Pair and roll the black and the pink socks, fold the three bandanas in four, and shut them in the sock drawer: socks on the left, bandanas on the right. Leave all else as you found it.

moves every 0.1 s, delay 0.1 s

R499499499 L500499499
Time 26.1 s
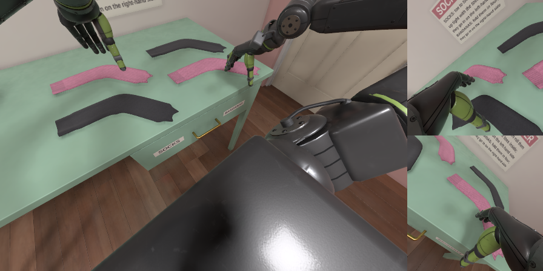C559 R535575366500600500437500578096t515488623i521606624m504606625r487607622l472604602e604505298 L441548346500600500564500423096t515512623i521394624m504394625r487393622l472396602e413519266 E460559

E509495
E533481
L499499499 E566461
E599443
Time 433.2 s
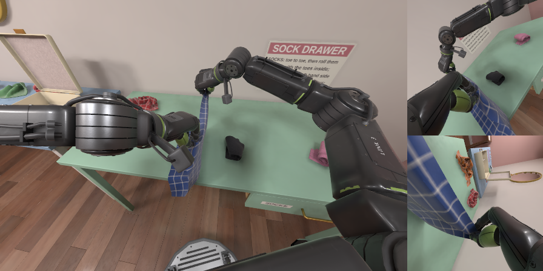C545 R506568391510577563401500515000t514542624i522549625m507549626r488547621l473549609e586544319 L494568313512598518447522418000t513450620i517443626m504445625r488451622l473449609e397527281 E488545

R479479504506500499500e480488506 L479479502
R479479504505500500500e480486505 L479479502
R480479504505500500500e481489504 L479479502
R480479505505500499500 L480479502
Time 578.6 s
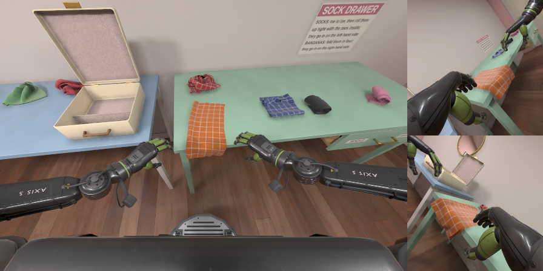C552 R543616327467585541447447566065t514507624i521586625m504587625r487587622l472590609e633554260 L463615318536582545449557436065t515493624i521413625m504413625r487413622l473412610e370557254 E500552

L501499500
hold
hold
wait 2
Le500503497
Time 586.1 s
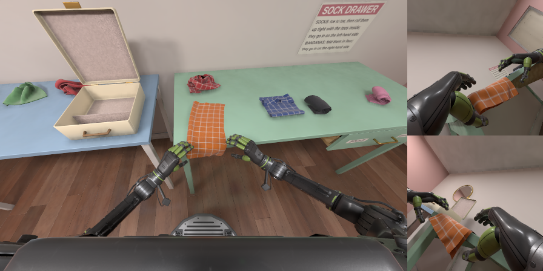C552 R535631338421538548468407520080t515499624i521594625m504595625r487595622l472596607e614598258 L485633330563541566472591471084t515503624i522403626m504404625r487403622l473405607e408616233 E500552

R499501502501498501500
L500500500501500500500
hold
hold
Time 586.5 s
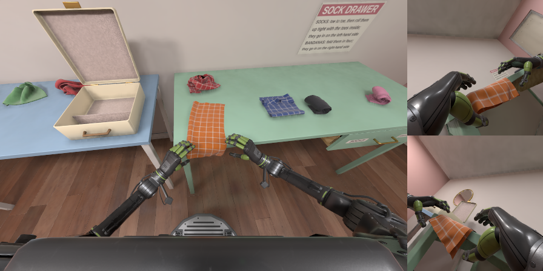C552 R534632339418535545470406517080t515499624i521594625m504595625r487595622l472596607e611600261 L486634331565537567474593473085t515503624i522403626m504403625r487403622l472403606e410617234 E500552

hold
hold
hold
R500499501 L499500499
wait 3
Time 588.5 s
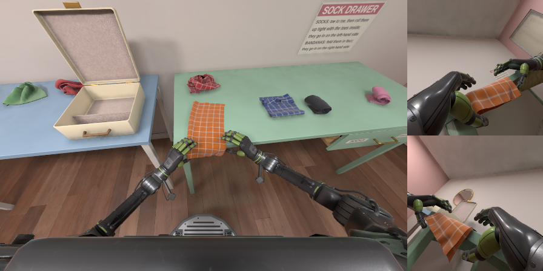C552 R531632344418534545470406517080t515499624i521594625m504595625r487595622l472596607e607602264 L488634335564537567474593474085t515503624i522403626m504403625r487403622l472403606e412618238 E500552

R495499503 L502498503
R495499502 L501498503
R494499501 L501499502
R494499500 L501499502
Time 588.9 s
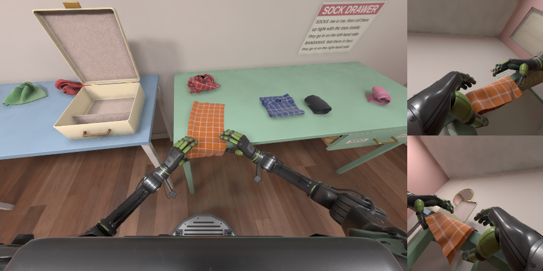C552 R528632345418534545470406517080t515499624i521594625m504595625r487595622l472596607e606602266 L489634336564538567474593472085t515503624i522403626m504403625r487403622l472403606e413619239 E500552

R494499500 L501498503
R494499499
R494499499 L500498502
R494499499 L500498502
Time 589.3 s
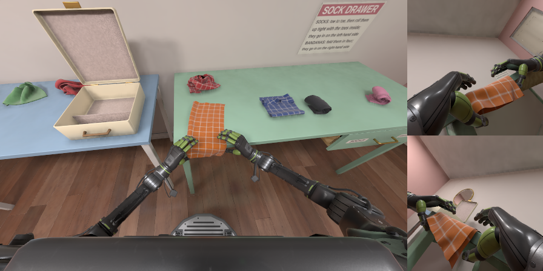C552 R526632346418534545470406517080t515499624i521594625m504595625r487595622l472596607e605603266 L489634338564538567474593472085t515503624i522403626m504403625r487403622l472403606e413619240 E500552

R494499499m500499500 L501497502i499501500m500501500r500501500
R494499499
R494499499 L500496500
R494499499
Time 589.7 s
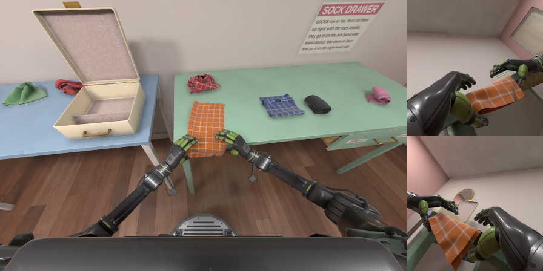C552 R523632346418534545470406517080t515499624i521594625m504594625r487595622l472596607e604604266 L490633339564538567474593472085t515503624i521404626m504404625r487403622l472403606e413619241 E500552

R494499499t500501500r500499500l500499500 L499496499t500498500r500503500l500503501
R494499498 L500496499t501493501i500502500m500502500r500505500l501505502
R494499498 L500496499t500499500i500499500m500501500r500502500l500501501
R494499498l500499501 L499496499i500501500r500498500l500498499
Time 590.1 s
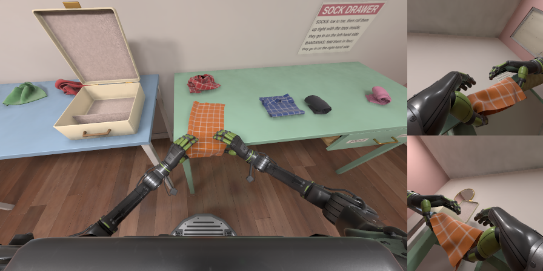C552 R521632345418534545470406517079t515500624i521594625m504594625r487594622l473595607e603605266 L490632339564538567474593472082t515501624i521404626m504404625r488406622l472405607e413619241 E500552

R495499499l500498501 L499496499t500502500r500498500l500498499
R495499499l500499501 L500496499
R496499499l500501500 L500497499
R497499499
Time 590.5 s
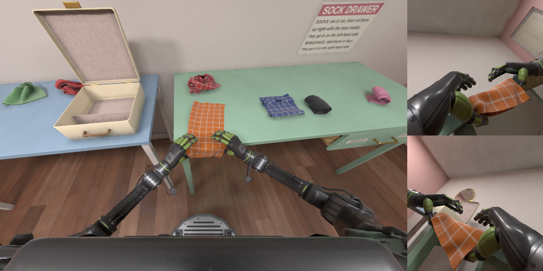C552 R519632345418534545470406517079t515500624i521594625m504594625r487594622l473593608e602605267 L490630339564538567474593472081t515501625i521405626m504405625r487405622l473406608e412618240 E500552

hold
hold
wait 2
R500498497i500499500m500499500 Lr500499500
R501498495t500502500r500496500l500498501 L500500499t500501500i500499500m500499500r500498500l499496499
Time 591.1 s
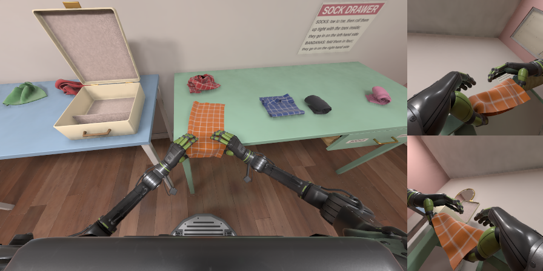C552 R518632345418534545470406517079t515500624i521594625m504594625r487594622l473594607e602605267 L490630339564538567474593472081t515501625i521405626m504405625r487405622l473406608e412618240 E500552

R501498492t500506500i500497500m500498500r500494500l500496502 L500501498
R501498489t500501500i500499500m500499500r500496500l500497501 L500501498501501500500t500502500i500498500m500498500r500498500l500496498
R502498488501500501500t500506500i500496500m500497500r500496500l500496501 L501502499l500498499
R502497489t500501500m500496500r500499500l500501500 L501502499t500502500i500498500m500498500r500498500l500498499
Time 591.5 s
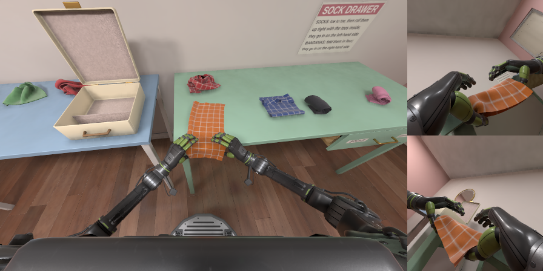C552 R518631341418534545470406516074t515503624i521592625m504592625r487589622l473590609e603605264 L490631338564537567474593473084t515503625i521403626m504404625r487403622l472403606e412618240 E500552

R501497489t500506500i500497500m500499500r500497500l500498500 L501502499l500499500
R501497490t500502500i500496500m500496500 L500503499t500502500i500498500m500498500r500498500l500499499
R501497491t500508500i500495500m500498500r500496500l500496500 L501503499
R501496491t500503500i500495500m500495500 L501503500t500502500m500498500r500498500l500499500
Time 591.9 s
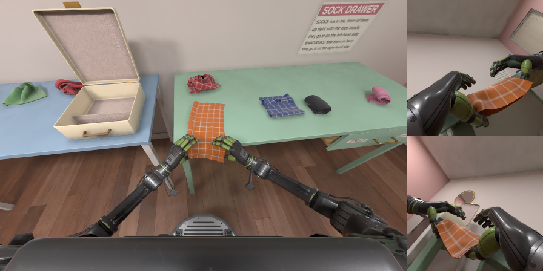C552 R519630337418533546471406516065t515508624i521587625m504589625r487586622l473588609e606605261 L490632338564537567474593473089t515505625i521401626m504402625r487401622l472402606e413619241 E500552

R500495492499500499500t500504500m500499500r500496500l500496500 L501502501
R500496493499501498500t501511499i500493500m500496500r500495500l500496500 L501501501i500499500
R500495494499503498500t500502500i500497500m500495500r500498500l500498500 L502500502
R500495494499504498500t500502500i500495500r500497500l500497500 L502500503t500501500i500499500m500499500r500499500l500499499
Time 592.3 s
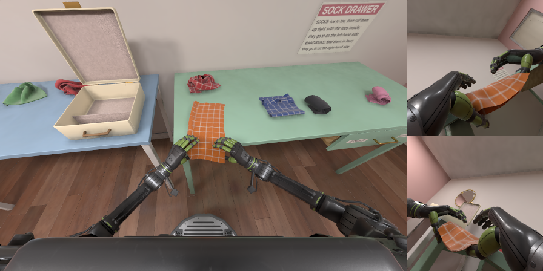C552 R519629334419535546469407517052t515516624i521581625m504585625r487581622l473583609e608604258 L491634338565537567474593473091t515507625i521400625m504400625r487400622l472400605e414619241 E500552

R500495495499504497500i500498500m500495500r500498500 L501500503
R500495495499503497500t500503500m500500501r500495500l500495500 L501499503
R499496496499503498500t500512499i500495500m500498500 L501499502l501501501
R499497498499502499500t500503500i500498500r500495500l500495500
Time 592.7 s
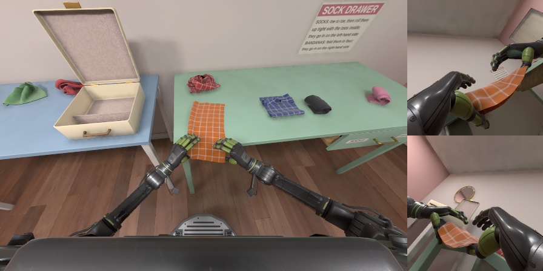C552 R519627332423540550466408521048t515517624i521578625m504581626r487578622l473579609e610603254 L492634340565537567474593474093t514508624i521399625m504399625r487399622l472400604e415619243 E500552

Rt500509498i500493499m500495499r500496500l500496500
Rt500494500i500502500m500497500r500502500l500502500 Ll500499500
hold
Rt500493501
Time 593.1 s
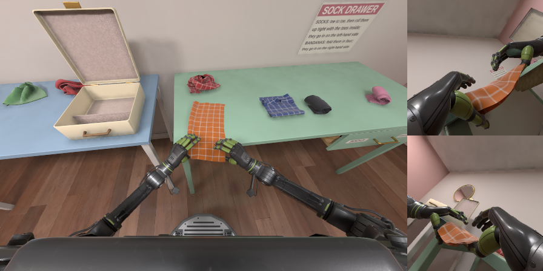C552 R519627332424540551466408522039t515522623i521574625m504577625r487575622l473577609e611603253 L492634340565537567474593473093t514508624i521399625m504399625r487399622l473401605e415619243 E500552

Ri500501500
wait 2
R500498499500501500500t500501500r500497500l500497500 Ll499498499
R500498499499502499500t500503500i500497500m500497500 L500500499i500499500m500499500r500499500
R500498498499503498500t500508500m500498500r500494500l500495500 L500500498
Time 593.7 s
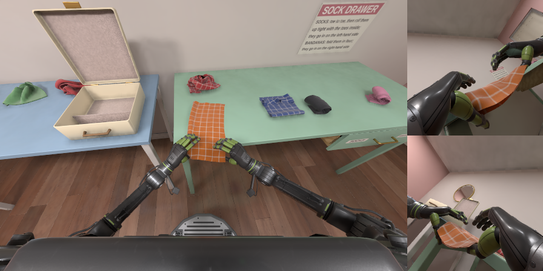C552 R519627332424540551466408522045t515517624i521577625m504577625r487578622l473579609e611603252 L492634340564537567474593473093t514508624i521399625m504399625r487399622l473401605e415619243 E500552

R500498498498504498500t500504500i500496500m500496500 L499500497
R500498498498504498500t500501500i500499500m500499500r500495500l500496500 L499500496
R500497498498504498500t501509498i500494499m500496499r500496500l500496500 L499501496t501501500m500499500l500498499
R500497498499504498500t500503500i500496500m500496500r500498500 L500500497500499499500
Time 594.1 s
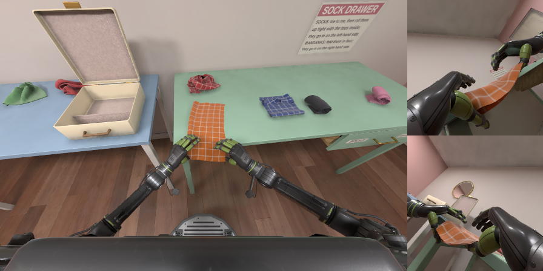C552 R519626331428544554465410526037t515522624i521573625m504573625r487571622l472574609e611604249 L492634339564537567474593473094t514508624i521398625m504399625r487398622l472400605e415619242 E500552

R500497498499504498500t500503500m500496500r500497500l500496500 L500500497
Rt499501501i500497501m500496501 L500500496500498500500
R500498499499501499500i500496500m500496500r500495500l500495500 L500500496500496500500
Rt500503500i500495500m500495500 L501500496500495500500
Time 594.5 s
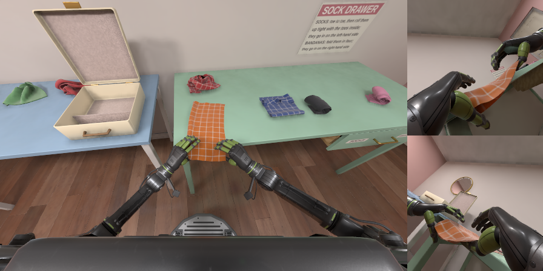C552 R520626331432546557464411530028t515526624i521569625m504569625r487567622l472569609e611604246 L492635338563537568475593473095t515508624i521398625m504398625r487398622l472398604e416620240 E500552

R501498499t500504500i500495500m500495500r500495500l500495500 L500500495500495500500
R501498499t500504500i500495500m500495500 L500499495500495500500
R501498499t500504500i500495500m500495500r500495500l500495500 L501499495500495500500
R501498499t500504500i500495500m500495500 L500500496500494500500
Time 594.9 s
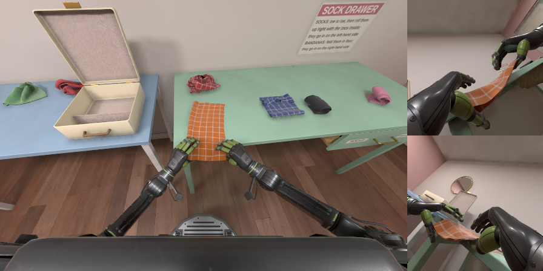C552 R520625331432547556464412530020t515529624i521564625m504564625r487563622l472564609e611604245 L492635336559537572477593471095t515508624i521398625m504398625r487398622l472398604e420621234 E500552

Rt500504500i500495500m500495500r500495500l500495500 L500500496500493500500t500499500m500501500
R500498499t500504500i500495500m500496500 L501499496500493500500
R500498498t500504500i500495500m500495500r500495500l500495500 L501499496500493500500
Rt500504500i500495500m500495500r500495500l500495500 L500499497500495500500
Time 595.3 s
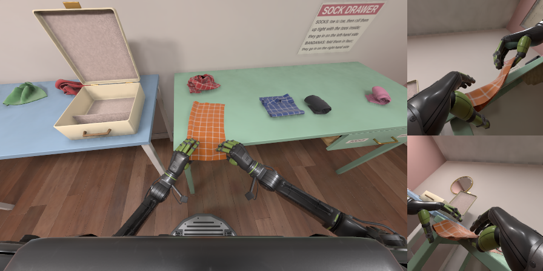C552 R521625330432547556464412530008t515535624i521557626m504557625r487557622l472559609e612604245 L492635334551537578480593469094t515507624i521398625m504398625r487398622l472398604e426623228 E500552

R500499500t500504500i500494500m500495500r500494500l500495500 L501499498500497500500
Rt500504500i500494499m500495500r500494500l501495500 L500499499500498500500
Rt500505500i500494499m500494500r500494500l501495500
Rt500507499 L499500500
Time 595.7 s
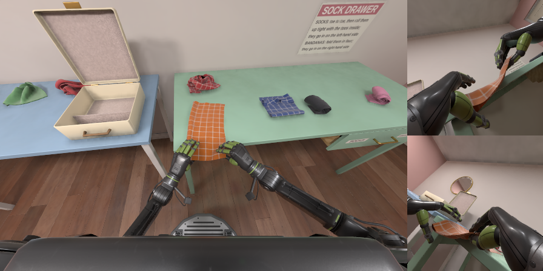C552 R521624330432547556464412530000t515537625i521552626m504552626r487551622l472553609e612603245 L492635334546537580482593467094t515507624i521398625m504399625r487398622l472398604e430623224 E500552

Rm500497498
Rt502521492i499489495m501494496l500499500
Rt504533485i498483492m501491495
Rt505539480i497480490m501489494
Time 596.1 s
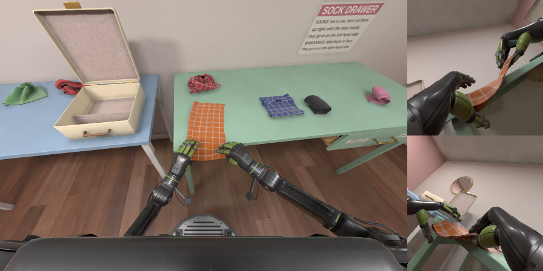C552 R521624330432547556464412530000t514536626i521550625m504549626r487547622l473549609e612603245 L492635334546537580482593467094t515507624i521398625m504399625r487398622l472398604e430623224 E500552

Rt506538481
Rt506537481
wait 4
L500499502i500501500r500501500l500501501
L501499504500501500500t500498500r500502500l500502501
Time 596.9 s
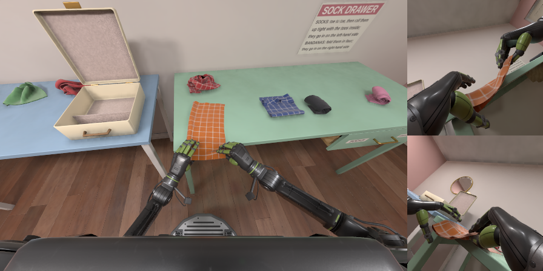C552 R521624330432547556464412530000t514538625i522550626m504549626r487546622l473549609e612603245 L492635334546537580482593467094t515507624i521398625m504399625r487398622l472398604e430623224 E500552

L501498507500502500500t500494501i500502500m500502500
L501497510500503500500t500496500i500504500m500504500r500503500l500502501
L500495507t500491501i500505501m500503500r500503500l500502501
L500494503t499498500i500503500m500505500r500503500l500501501
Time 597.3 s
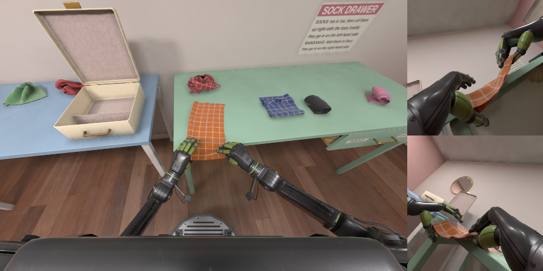C552 R521624330432547556464412530000t514538625i522550626m504549626r487546622l473549609e612603245 L493634337548537579481593468087t516503625i521401626m504400625r487400622l472401605e429624228 E500552

L499494500t500495500i500502500m500502500r500506500l500505502
L498494498t500487500i500506500m500504500
L498494497t500499499i500503499m500504500
L498494498500501500500t500500499i500503499m500505500r500504500l500501501
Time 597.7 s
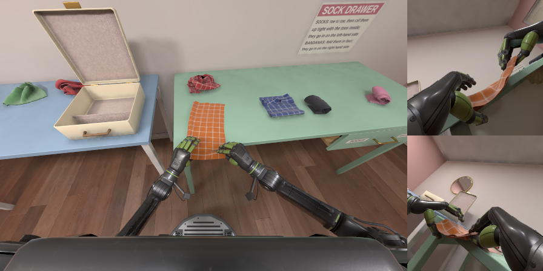C552 R521624330432547556464412530000t514538625i522550626m504549626r487546622l473549609e612603245 L492632337549538579480593468076t515496625i521406626m504404625r487406622l473408608e428623228 E500552

L498494498500502501500i500502499m500505500
L498494498499502501500t500493500i500502500m500501500r500505500l500501500
L498495497498503501500t500497500i500504500m500504500
L497496497498503501500t500491500i500506500m500503500r500506500l500505501
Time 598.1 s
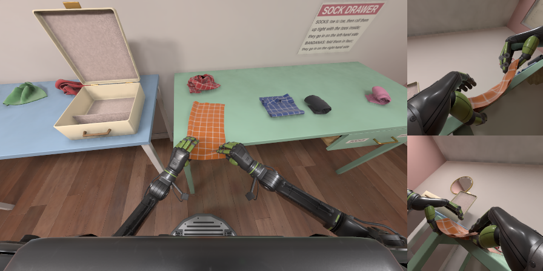C552 R521624330432547556464412530000t514538625i522550626m504549626r487546622l473549609e612603245 L492629336550539578479592468070t515495624i521410625m504410625r487410622l473409609e425623228 E500552

L497495497499503501500t500499500m500505500r500504500l500503500
L497496497498503501500t500496500i500506500m500505500r500505500l500505500
L497495497498503501500m500505500
L498495497499502501500t500496500i500505500m500505500r500505500l499505500
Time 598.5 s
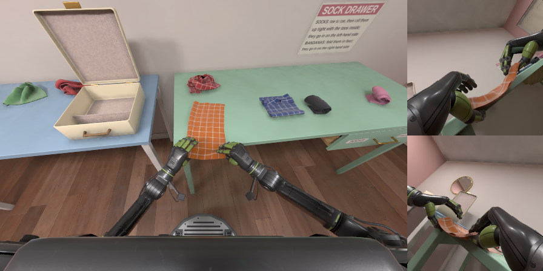C552 R521624330432547556464412530000t514538625i522550626m504549626r487546622l473549609e612603245 L491628334553542574476591466059t515489624i521416625m504415625r487416622l473414609e419621229 E500552

L498496497499502501500m500505500
L498496496498503501500t500495500i500503500m500501500r500505500l500505500
L497495496498503501500t500485498i500508499m500504499r500505500l500504500
L497495497498503501500t500496500i500504500m500505500
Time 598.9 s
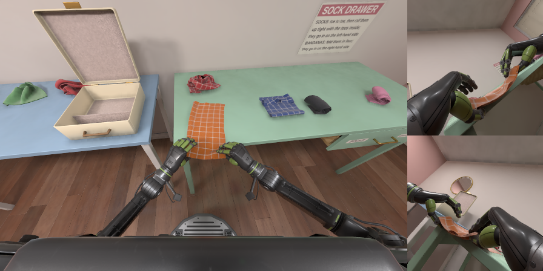C552 R521624330432547556464412530000t514538625i522550626m504549626r487546622l473549609e612603245 L490627333555544571473590465049t515485624i521421625m504420625r487421622l472420609e414619230 E500552

L498497498
L498498498499502501500t500502501m500499501r500504500l500504500
Lt500495499i500502500m500499500
Lt500501500i501500500m500501500r500499500l500499500
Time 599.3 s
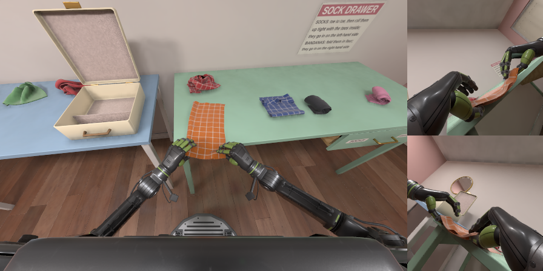C552 R521624330432547556464412530000t514538625i522550626m504549626r487546622l473549609e612603245 L489625332557547568470588464040t515480624i521425625m504424625r487425622l472423609e410617232 E500552

Lr500498500l500498500
L500499500
hold
Lt500499500r500503500l500503500
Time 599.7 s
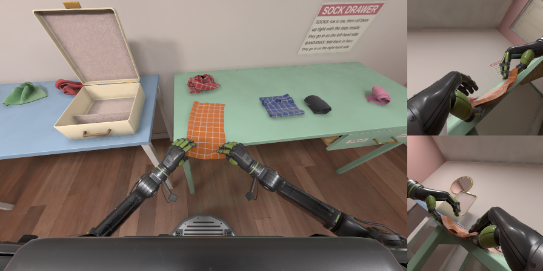C552 R521624330432547556464412530000t514538625i522550626m504549626r487546622l473549609e612603245 L489625332557547568470588464040t515480624i521425625m504425625r487425622l472423609e410617232 E500552

Lt500495500i499502500m500501500r500505500l500505500
Lt500497500i500504500m500504500r500503500l500503500
L498499500t500494499i500503500m500502500r500503500l500502500
L498499499t501485497i500507499m500505499r500503500l500502500
L498499499t500499500i499500500m500501500l500503500
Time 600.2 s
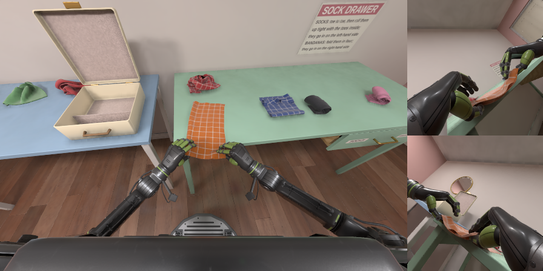C552 R521624330432547556464412530000t514538625i522550626m504549626r487546622l473549609e612603245 L489625332557547568470588464035t515477624i521428625m504427625r487429622l472427609e409617232 E500552

Lt500492498i500505499m500504499r500503500l500504500
L498499500t499504502i500502501m500504501
L498499499t499500501r500504500l500504500
Lt499501502i500502501m500504501
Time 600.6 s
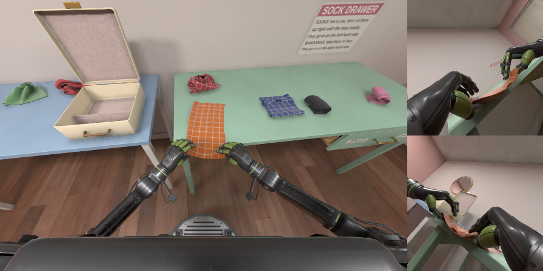C552 R521624330432547556464412530000t514538625i522550626m504549626r487546622l473549609e612603245 L488625331557547568470588464022t516469623i521433624m504431625r487433622l472431609e409616232 E500552

L499499499t500497500i500504500m500505500r500505500l501505500
L498499500t500496500i500505500m500506500
L498500500t500495500i500505500m500506500r500505500l500505500
Li500505500m500505500
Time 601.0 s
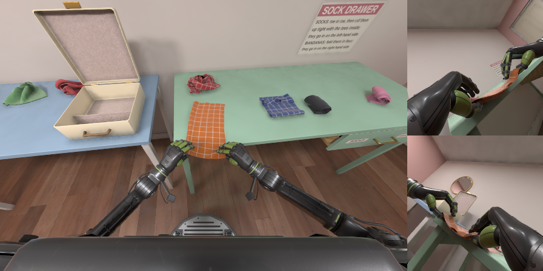C552 R521624330432547556464412530000t514538625i522550626m504549626r487546622l473549609e612603245 L488625331557547568470588464018t515469624i521435625m504436626r487437622l472435609e408616231 E500552

L499500499500499500500t501493498i500504499m500503499r500506500l500505500
L498500499t502481493i499511496m500506497r500506500l500506500
Lt503470486i499516494m500509496
Lt503474487i499515494m500508496
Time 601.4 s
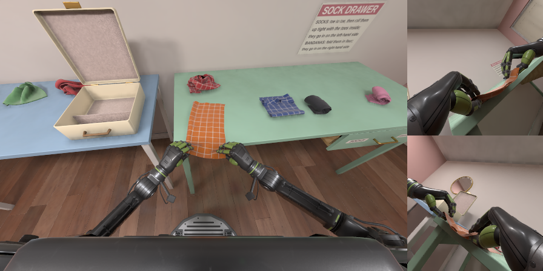C552 R521624330432547556464412530000t514538625i522550626m504549626r487546622l473549609e612603245 L487625331556547568470588464002t516460622i521443624m504443625r487444622l472442609e409616230 E500552

hold
Lm501507497r500501500l500501500
L499499500t504477488i500517493
Lr500502500l500501500
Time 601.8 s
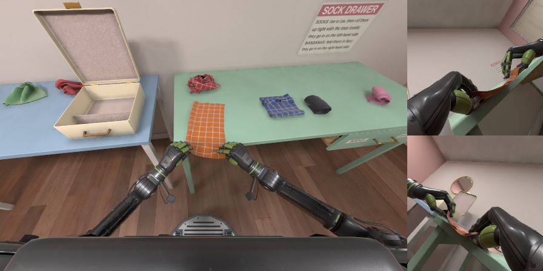C552 R521624330432547556464412530000t514538625i522550626m504549626r487546622l473549609e612603245 L487625331556547568470588464000t515456621i520442625m504445624r487446622l472445609e409616230 E500552

Lm500508497
Lt503477488l500501500
hold
Lt503477488i497517493
Ll501501500
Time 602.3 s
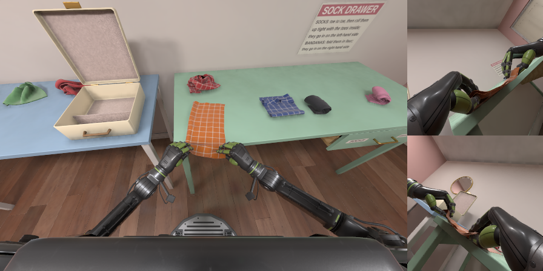C552 R521624330432547556464412530000t514538625i522550626m504549626r487546622l473549609e612603245 L487625331556547568470588464000t516455621i522443625m504446624r487448622l472446609e408616230 E500552

Li498518493
hold
Lr500501500
R500498500499501500500 L500498500499501500500m501508496
R500495502498502499500 L500495502498502501500t504476487
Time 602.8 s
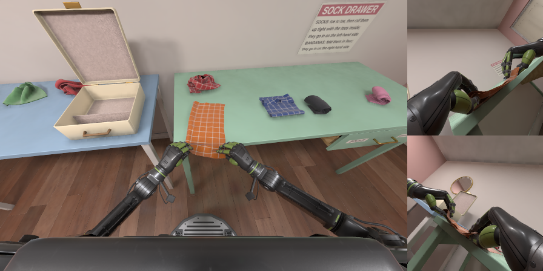C552 R521624330432547557464412531000t514538625i522550626m504549626r487546622l473549609e612603245 L487625331556547568470588464000t515455621i520442625m503446624r487449622l473447609e408616230 E500552

R500491504495504497500 L499490505495504503500
R500487506492506496500 L499485508492506504500
R500484508491507495500 L499483509491508505500
R501484508491507494500 L499483509490508505500
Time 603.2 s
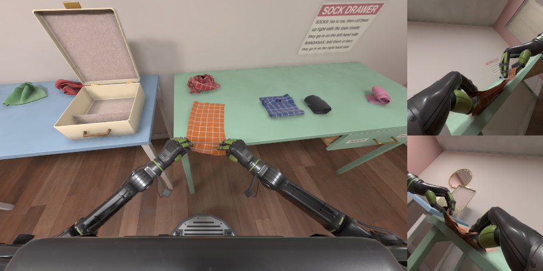C552 R521620332439555556463417541000t514539625i522550626m504549626r487546622l473549609e612604243 L487621333559555559463583458000t515455621i520442625m504446624r488449622l473447609e401612238 E500552

R501484508490507495500 L499484509490506505500
R501485509489506496500 L499484510489504505500
R501485510489505496500e488509508 L499484511489502505500
R501485512488504497500e489507514 L500485512488499504500
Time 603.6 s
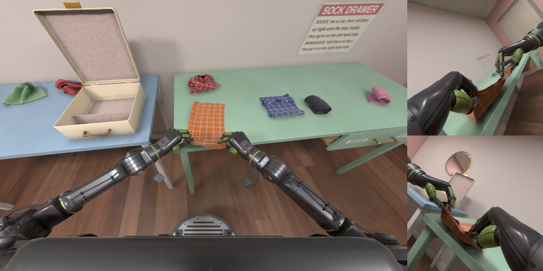C552 R522615335447567553462426555000t514539625i522550626m504549626r487546622l473549609e608608242 L487615336559567546454574451000t515455621i520442625m504446624r488449622l473447609e389599255 E500552

R501486512488503498500e492504520 L501486512488497504500t504476488i499519492
R502486512488503498500e494501525 L501486512488496504500
R502487513487504498500e494499528 L501486513488496503500i500519492l500501500
R501486513487504498500e493497530 L502486513488497503500t505476487i502520492m501509496r500501500
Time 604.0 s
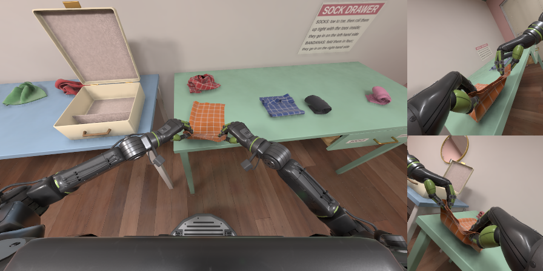C552 R522609341453578541463440571000t514539625i522550626m504549626r487546622l473549609e604610250 L487609342552579533452559435000t514454621i517441626m503446625r488449622l473447609e387589267 E500552

R501487514487503498500 L502486514487497504500
R502487516487503498500 L501486516487497503500
R502487518487503499500 L501486517487497502500m501509496
R502487518487503500500 L502487518487497502500
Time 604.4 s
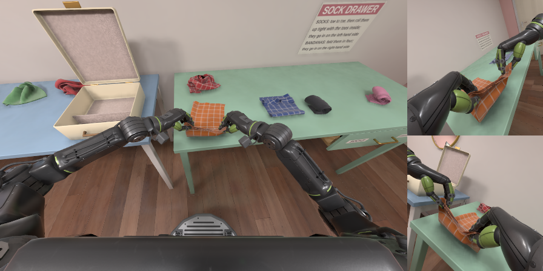C552 R523604347456586526466457583000t514539625i522550626m504549626r487546622l473549609e601608264 L488604348547586519453543423000t516454622i520441626m504446625r488450622l473448609e389582278 E500552

R502488519487503500500 L502487519488497502500
R502488519487502500500 L502487519488497502500i500521492l500501500
R502490516489502500500 L501489516489498501500t503475487
R502492511493502500500 L501491511493499501500t503475487
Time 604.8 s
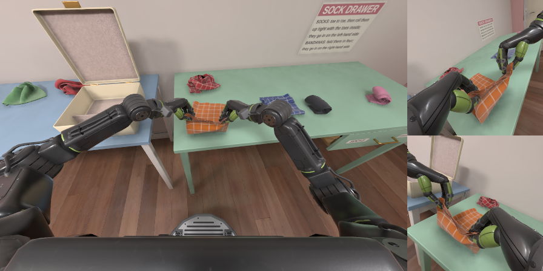C552 R523599355456589511469474592000t514539625i522550626m504549626r487546622l473549609e597602277 L488599356544590504456526414000t517454622i524443626m504447625r488450622l473448609e394576288 E500552

R501495505496501500500 L500494505496499501500m501509496r500501500
Ll500501500
Lt502476487
L500499499
